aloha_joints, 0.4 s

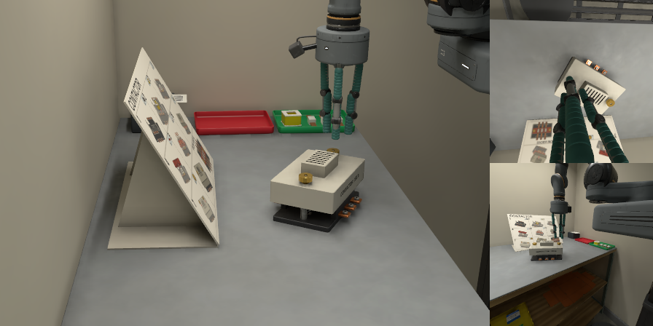R joints -36 26 23 143 -4 16 143, 417 133 993, 0 0 -100, -67 74 0, 34. Torso joints 877. Base. Camera 721 1441 1427, -9 -93 -36, -100 9 1
[-0.628, 0.453, 0.399, 2.496, -0.062, 0.287, 2.496, 0.26, 0.877, 0.000, 0.000, 0.000]

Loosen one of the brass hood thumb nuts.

[-0.626, 0.454, 0.398, 2.497, -0.063, 0.287, 2.494, 0.26, 0.877, 0.000, -0.005, 0.001]
